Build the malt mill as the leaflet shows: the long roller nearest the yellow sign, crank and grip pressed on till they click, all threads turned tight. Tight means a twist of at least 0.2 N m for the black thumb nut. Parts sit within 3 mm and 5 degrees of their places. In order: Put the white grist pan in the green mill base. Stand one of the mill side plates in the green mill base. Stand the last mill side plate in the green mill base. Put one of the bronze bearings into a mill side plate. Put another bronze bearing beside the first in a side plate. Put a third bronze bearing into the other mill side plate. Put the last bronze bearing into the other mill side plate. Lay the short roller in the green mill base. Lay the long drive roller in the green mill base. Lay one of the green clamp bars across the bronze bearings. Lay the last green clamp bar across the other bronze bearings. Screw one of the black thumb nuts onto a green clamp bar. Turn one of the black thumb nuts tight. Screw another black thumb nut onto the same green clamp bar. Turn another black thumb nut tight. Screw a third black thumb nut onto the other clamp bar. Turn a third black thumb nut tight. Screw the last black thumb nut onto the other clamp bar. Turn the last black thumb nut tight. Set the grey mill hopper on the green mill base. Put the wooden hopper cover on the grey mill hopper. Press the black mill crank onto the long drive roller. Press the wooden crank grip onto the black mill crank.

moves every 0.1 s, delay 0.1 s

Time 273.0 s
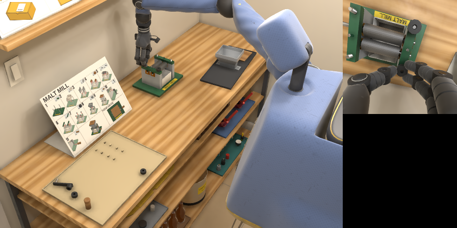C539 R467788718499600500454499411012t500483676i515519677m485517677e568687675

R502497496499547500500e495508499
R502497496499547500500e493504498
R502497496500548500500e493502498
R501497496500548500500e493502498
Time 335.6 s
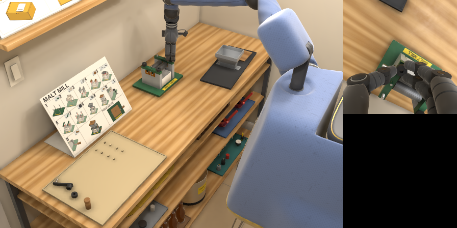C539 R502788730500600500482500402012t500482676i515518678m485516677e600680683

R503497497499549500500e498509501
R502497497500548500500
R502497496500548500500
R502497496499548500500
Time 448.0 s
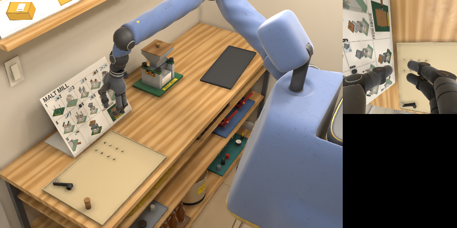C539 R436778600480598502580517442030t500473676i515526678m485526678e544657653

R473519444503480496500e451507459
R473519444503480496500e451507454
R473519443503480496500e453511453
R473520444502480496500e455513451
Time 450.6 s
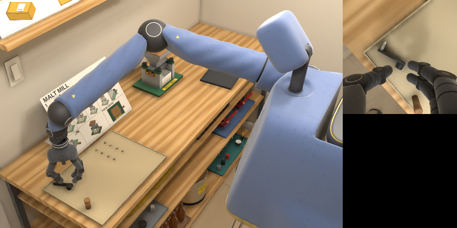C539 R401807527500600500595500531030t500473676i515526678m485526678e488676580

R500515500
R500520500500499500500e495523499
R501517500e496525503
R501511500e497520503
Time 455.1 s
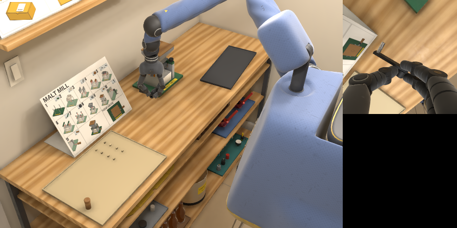C539 R482785647499600499599502511006t500485676i515510676m485517678e581657672

R537489551501503499500e543504511
R537489551t500511495i500497499m500485494e541504509
R536490552500502500500t500513495i500496499m500484494e539505507
R536490553501503500500t500514494i500495498m500483493e537505506
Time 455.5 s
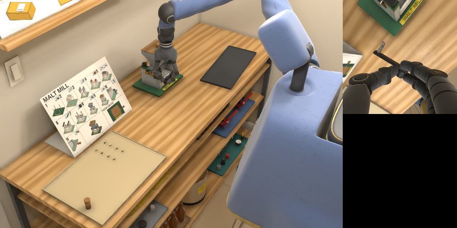C539 R498780670499600499600501507006t500485676i515510676m485517678e602658677

R536491552501504499500e533506505
R536491552501503499500e529507504
R535492553501503499500e526508503
R532491555501503500500e520507502
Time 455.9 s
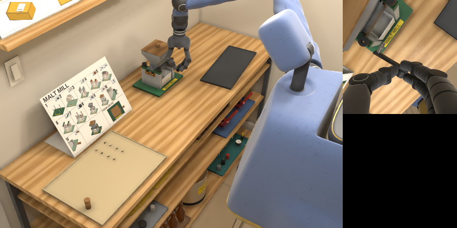C539 R513777694499600498600501502006t500485676i515509676m485517678e618660680

R529493556501503499500e511505501
R524494559501503499500e501504501
R513495560501503500500e484503502
R501497561501503500500e470502501
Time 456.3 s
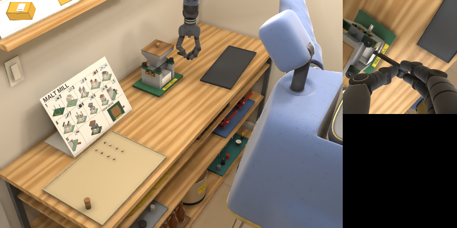C539 R526775719499600498600501498006t500485676i515509676m485517678e625662680

R481501555502503499500
R463507546502502499500
R452518530502502500500
R453529517502502500500
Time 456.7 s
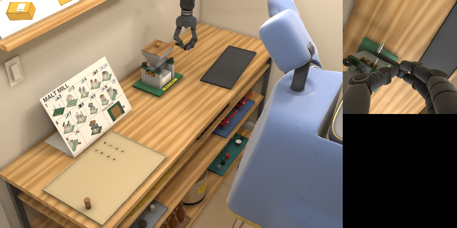C539 R519777744499600497600500494006t500485676i515509676m485517678e605664680

R468536507e458537501
R484537501502501501500t500513495i500496499e481541506
R495529498e494532506
R498516497e497520503
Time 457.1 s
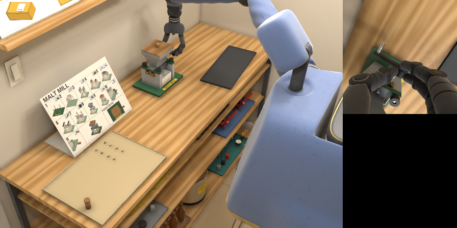C539 R506792749500600498600500491006t500485676i515510676m485517678e588677680

R499505497e495514502
R499500497t500508497i500501500m500486495e493510501
Rm500487495e492506500
Rt500507497
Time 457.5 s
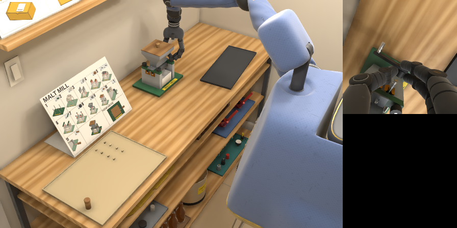C539 R505796749499600498600501491006t500485676i515510677m485517678e588681681

hold
hold
R501499498
hold
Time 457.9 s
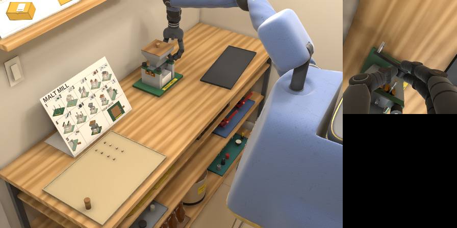C539 R505796749499600499600501491007t500484676i515510677m485517678e588681681

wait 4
R500497498
hold
hold
R500498498
hold
R500498497
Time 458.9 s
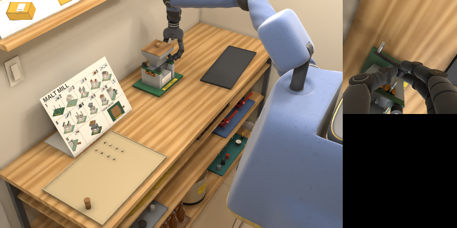C539 R505797749499600499600501491007t500484676i515510677m485517678e589681681

R500497496500499500500
R499497494501498500500
R498497493
R498496494501498499500
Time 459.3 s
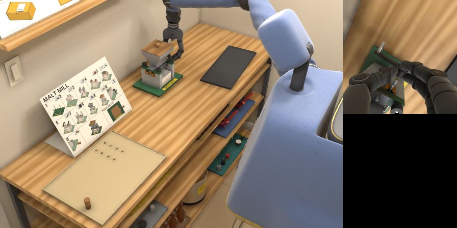C539 R504796747499600499600501493007t500484676i515510677m485517678e589680681

R498497494
R497498494
hold
R500499498
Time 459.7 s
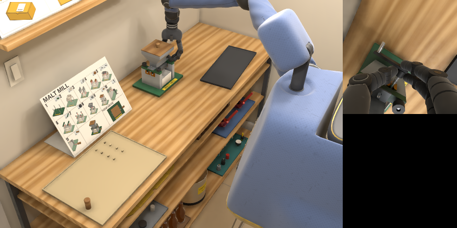C539 R503796746500600500600500494007t500484676i515510677m485517678e589680681

R500498498
hold
R499496498
hold
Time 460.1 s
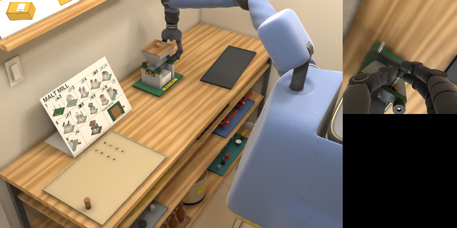C539 R503796746500600500600500494007t500484676i515510677m485517678e589680681

R500496498
R501497497
R502498497
hold
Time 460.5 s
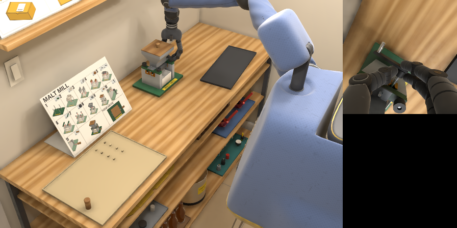C539 R503796745500600500600500494007t500484676i515510677m485517678e589680681

R501498498
R501499498
R500500498
hold
R499498498t500508497m500486494
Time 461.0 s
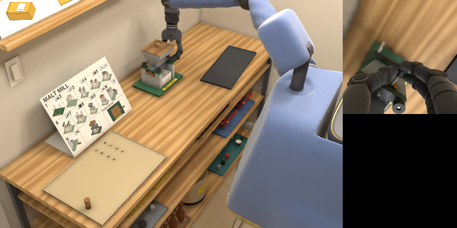C539 R503796745500600500600500494007t500484676i515510677m485518678e589680681

R499497498t500509497i500499500m500485494
R499497497499500501500
R498497495498500502500t500510496i500498500m500484493
R498498494497500502500i500499500
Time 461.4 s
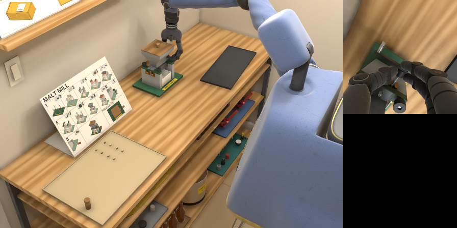C539 R502796745499600499600501494007t500484677i515510677m485517678e589680681

R498498493497500502500
R498498494497500503500t500509496m500485494
R498498495497500502500
R499498495498500502500
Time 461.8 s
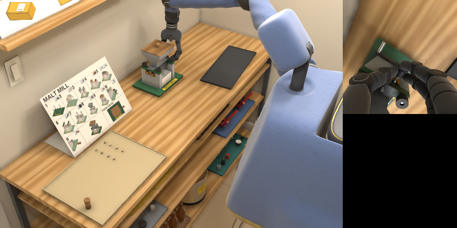C539 R501796743496600495600504494007t500484677i515510677m485517678e590681681

R499498496499500501500
R500498497t500510496
Rt500511495i500498499m500484493
hold
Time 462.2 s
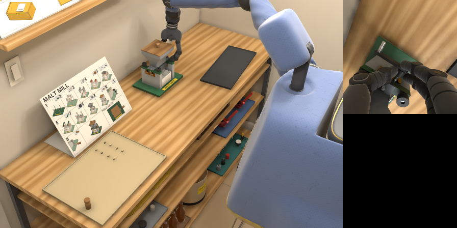C539 R501796742495600493600505494006t500484676i515510677m485517678e590681682

R501498498
Ri500498500
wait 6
Rt500511496
Rt500505498i500499500m500492497
Rt500499500i500501500m500501500
Rt500498500i500502500m500502500
Rt500497500i500503500m500503500
Rt500497500i500504500m500503500
Rt500492500i500513501m500508500
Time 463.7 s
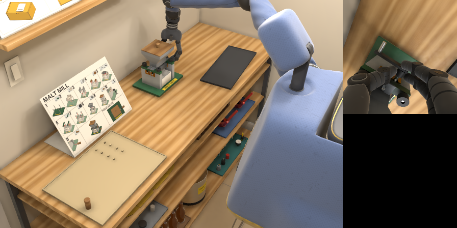C539 R501796742495600493600505494012t500482677i515512677m485520678e590681682

Rt500488500i500520501m500514500
Rt500487500m500509500
R500498498t500488500i500508500m500503499
Rt500489501i500501501m500498500
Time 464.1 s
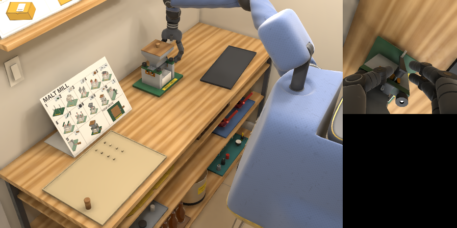C539 R501796742495600492600505494034t500474675i515530678m485531678e591681682

Rt500489502
Rt500489502i500499500m500499500
R498495498
R498489498t500488503
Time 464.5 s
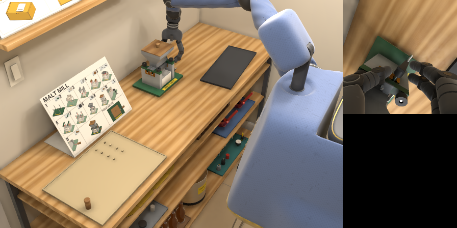C539 R501796742495600492600505494035t500472675i515530678m485529678e591681682

R501479504
R508469512
R517461514500501500500t500501500
R525459510499502499500t500507499
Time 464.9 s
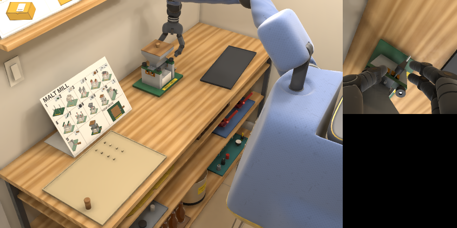C539 R503786746495600493600505494046t500461678i515530678m485529678e591678681

R531462493497505499500t500507499
R535468469496509499500t500505499
R536476452494512498500e553493504
R533481444492514497500e547498502
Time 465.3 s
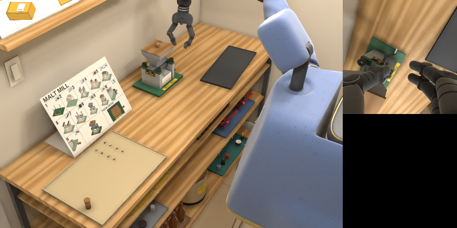C539 R517772740494599489599504484039t500468676i515530678m485529678e606671682

R523486440490516496500e535501501
R513491438489518496500e525500500
R501494438488519495500e510496499
R491496438487520494500e498492498
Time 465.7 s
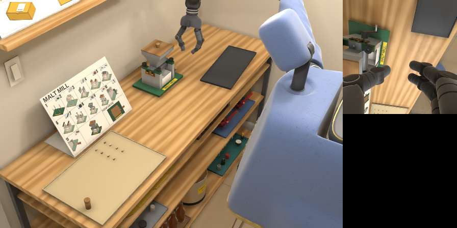C539 R525767714495597478591496460038t500469676i515530678m485529678e626669682

R480498441487520493500e486495499
R473500444487520492500
R466502447488520492500e473505502
R462504449488519492500e469500500
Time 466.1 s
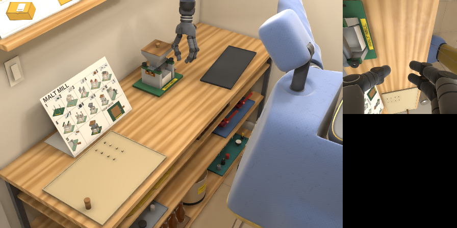C539 R517766689496593464574478436038t500469676i515530678m485529678e624668682

R460504450488519492500e467503500
R459505450489519491500e465511501
R459506450489518490500e465518502
R459507451488518490500e466521502
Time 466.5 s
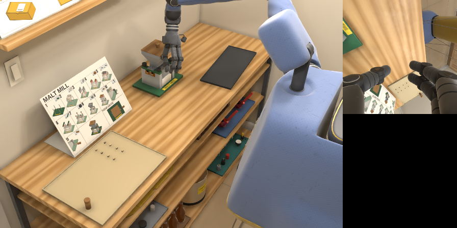C539 R500768668497587451549459423038t500469676i515530678m485529678e610668682

R459508451488518490500
R460508450489518489500
R461509449489517488500
R462510448488517487500
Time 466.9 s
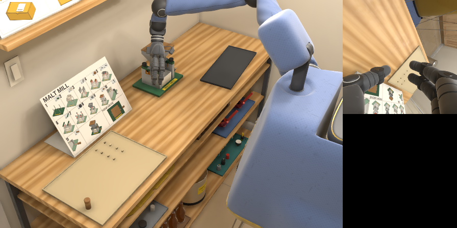C539 R482772647497579439520440422038t500469676i515530678m485529678e596677682

R465511448489516487500e470531498
R466511446489516486500e471532497
R468511445488516485500
R470513445488515485500
